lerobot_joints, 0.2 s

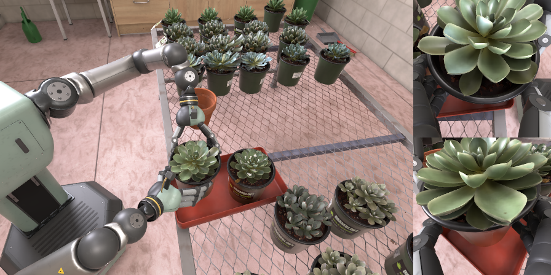R joints 71 2 -55 75 -56 4 150, 564 279 166, -1 93 -38, 100 0 -2, 109, tips 0 -65 146, 23 71 146, 0 62 146, -23 53 147. L joints 52 84 -22 110 -74 22 166, 530 360 188, 49 -54 -69, -75 -66 -1, 109, tips 0 64 149, 23 -78 144, 0 -62 146, -23 -49 148. Torso joints 378. Camera 816 -37 801, -35 57 -74, 84 55 3
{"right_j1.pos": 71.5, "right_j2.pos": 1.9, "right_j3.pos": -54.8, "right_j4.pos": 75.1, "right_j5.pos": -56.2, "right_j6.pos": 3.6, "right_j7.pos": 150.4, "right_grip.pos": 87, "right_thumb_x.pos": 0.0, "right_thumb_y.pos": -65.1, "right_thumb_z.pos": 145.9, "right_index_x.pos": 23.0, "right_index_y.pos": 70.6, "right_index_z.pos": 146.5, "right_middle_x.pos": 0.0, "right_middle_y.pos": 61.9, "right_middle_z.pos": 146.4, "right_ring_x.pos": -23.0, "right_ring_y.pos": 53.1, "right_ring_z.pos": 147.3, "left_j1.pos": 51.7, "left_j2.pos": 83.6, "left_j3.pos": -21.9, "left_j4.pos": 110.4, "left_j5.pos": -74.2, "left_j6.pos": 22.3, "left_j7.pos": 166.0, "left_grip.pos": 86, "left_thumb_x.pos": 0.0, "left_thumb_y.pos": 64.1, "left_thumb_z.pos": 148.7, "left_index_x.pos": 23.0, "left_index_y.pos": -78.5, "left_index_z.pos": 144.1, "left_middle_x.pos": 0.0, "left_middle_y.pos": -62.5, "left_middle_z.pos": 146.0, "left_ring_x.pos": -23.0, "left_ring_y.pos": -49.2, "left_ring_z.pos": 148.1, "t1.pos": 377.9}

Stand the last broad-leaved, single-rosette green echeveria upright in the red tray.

{"right_j1.pos": 68.7, "right_j2.pos": 2.3, "right_j3.pos": -56.0, "right_j4.pos": 75.5, "right_j5.pos": -53.8, "right_j6.pos": 2.8, "right_j7.pos": 147.3, "right_grip.pos": 74, "right_thumb_x.pos": 0.0, "right_thumb_y.pos": -36.4, "right_thumb_z.pos": 147.9, "right_index_x.pos": 23.0, "right_index_y.pos": 53.4, "right_index_z.pos": 150.5, "right_middle_x.pos": 0.0, "right_middle_y.pos": 42.6, "right_middle_z.pos": 148.4, "right_ring_x.pos": -23.0, "right_ring_y.pos": 41.0, "right_ring_z.pos": 148.1, "left_j1.pos": 45.6, "left_j2.pos": 85.7, "left_j3.pos": -23.0, "left_j4.pos": 112.5, "left_j5.pos": -66.2, "left_j6.pos": 21.7, "left_j7.pos": 166.9, "left_grip.pos": 75, "left_thumb_x.pos": 0.0, "left_thumb_y.pos": 41.8, "left_thumb_z.pos": 152.2, "left_index_x.pos": 23.0, "left_index_y.pos": -58.2, "left_index_z.pos": 150.7, "left_middle_x.pos": 0.0, "left_middle_y.pos": -44.0, "left_middle_z.pos": 147.9, "left_ring_x.pos": -23.0, "left_ring_y.pos": -43.7, "left_ring_z.pos": 148.4, "t1.pos": 378.3}
